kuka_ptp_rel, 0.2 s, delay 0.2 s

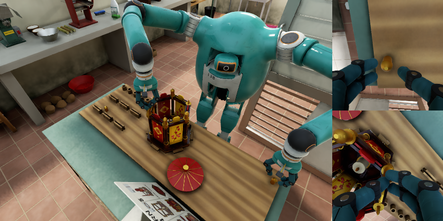R joints 115 57 -98 86 -68 81 -80, 522 -183 252, 0 -1 -100, 60 -80 1, 0, tips 0 -6 144, 12 5 145, -12 7 146. L joints 76 78 -83 100 -93 70 -66, 451 372 66, 0 6 -100, -27 -96 -6, 29, tips 0 24 145, 12 -22 147, -12 -22 147. Torso joints 475. Base. Camera 960 189 776, -60 -39 -70, -52 85 -2

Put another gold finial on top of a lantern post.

R: PTP_REL {A1 -0.34, A2 4.79, A3 -3.42, A4 2.61, A5 -1.06, A6 -2.57, A7 2.25}
R: GRIP(3.1)
R: SET_thumb({thumb_x 0.0, thumb_y -7.7, thumb_z 1.0})
R: SET_index({index_x 0.0, index_y 8.4, index_z 1.6})
R: SET_middle({middle_x 0.0, middle_y 7.8, middle_z 1.2})
L: PTP_REL {A1 0.48, A2 -0.67, A3 -1.93, A4 -0.62, A5 -0.21, A6 -1.59, A7 0.24}
L: GRIP(17.7)
L: SET_thumb({thumb_x 0.0, thumb_y -1.0, thumb_z 0.0})
L: SET_index({index_x 0.0, index_y 1.0, index_z 0.0})
L: SET_middle({middle_x 0.0, middle_y 1.0, middle_z 0.0})
